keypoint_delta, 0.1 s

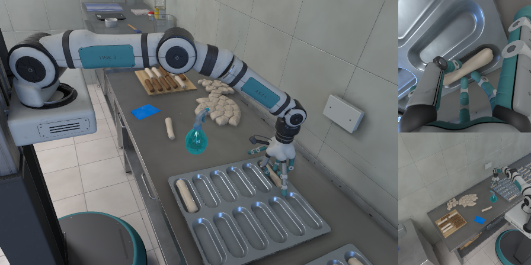R 328 681 744, 0 100 0, 93 0 38, 28, tips 0 -22 147, 110 -36 132, 13 18 146, -13 18 146, -109 -36 132. Base. Camera 1467, 5 58 81, 100 -8 0

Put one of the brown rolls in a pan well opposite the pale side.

R499486501496501498504501501t500498500i503499497m501502500r499502500l497499497
